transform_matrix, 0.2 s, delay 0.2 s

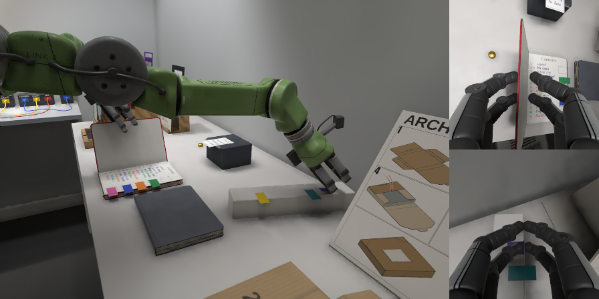R 772 -494 84, 53 -37 -76, -57 -82 0, 0, tips 18 -7 147, 18 6 147, -18 6 147, -18 -7 147. L 544 73 137, 40 -36 -85, -24 -93 28, 15, tips 18 15 147, 18 -15 146, -18 -15 146, -18 15 146. Base. Camera 170 -738 379, 65 67 -35, 72 -69 2
right matrix: 0.631 -0.566 0.531 0.772 -0.431 -0.825 -0.366 -0.494 0.645 0.002 -0.764 0.084; gripper: 0.000; thumb: 0.018 -0.007 0.147; index: 0.018 0.006 0.147; middle: -0.018 0.006 0.147; ring: -0.018 -0.007 0.147
left matrix: 0.884 -0.244 0.398 0.544 -0.096 -0.930 -0.355 0.073 0.457 0.276 -0.846 0.137; gripper: 0.015; thumb: 0.018 0.015 0.147; index: 0.018 -0.015 0.146; middle: -0.018 -0.015 0.146; ring: -0.018 0.015 0.146
base: 0.000 0.000 0.000

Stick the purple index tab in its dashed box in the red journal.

right matrix: 0.641 -0.534 0.552 0.766 -0.425 -0.845 -0.325 -0.478 0.640 -0.026 -0.768 0.122; thumb: 0.018 -0.004 0.145; index: 0.018 0.002 0.145; middle: -0.018 0.001 0.145; ring: -0.018 -0.003 0.145
left matrix: 0.884 -0.244 0.398 0.544 -0.096 -0.930 -0.356 0.074 0.457 0.276 -0.845 0.137; gripper: 0.014
